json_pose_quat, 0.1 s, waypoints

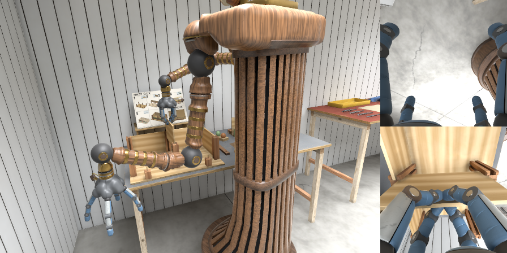R 550 164 287, -2 1 -100, -37 93 2, 8, tips 0 -14 177, 11 -3 176, -2 13 177, -14 3 177. L 160 721 78, 0 0 -100, 89 -45 0, 195, tips 0 110 179, 110 0 179, 0 -110 179, -110 0 179. Base. Camera -666 903 683, 76 -58 -30, -62 -78 -7
{"right": {"position": [0.550, 0.164, 0.287], "rotation": [0.008, 0.187, -0.982, -0.007], "gripper": 0.008, "thumb": [0.000, -0.014, 0.177], "index": [0.011, -0.003, 0.176], "middle": [-0.002, 0.013, 0.177], "ring": [-0.014, 0.003, 0.177]}, "left": {"position": [0.160, 0.721, 0.078], "rotation": [0.001, -0.852, -0.523, 0.000], "gripper": 0.195, "thumb": [0.000, 0.110, 0.179], "index": [0.110, 0.000, 0.179], "middle": [0.000, -0.110, 0.179], "ring": [-0.110, 0.000, 0.179]}, "base": [0.000, 0.000, 0.000]}

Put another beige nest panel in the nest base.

{"right": {"position": [0.550, 0.164, 0.279], "rotation": [0.009, 0.185, -0.983, -0.008], "gripper": 0.000, "thumb": [-0.007, 0.016, 0.155], "index": [-0.022, 0.019, 0.148], "middle": [0.019, -0.027, 0.142], "ring": [0.023, -0.019, 0.144]}, "left": {"position": [0.160, 0.720, 0.079], "rotation": [0.004, -0.852, -0.523, 0.002]}, "base": [0.000, -0.001, 0.000]}
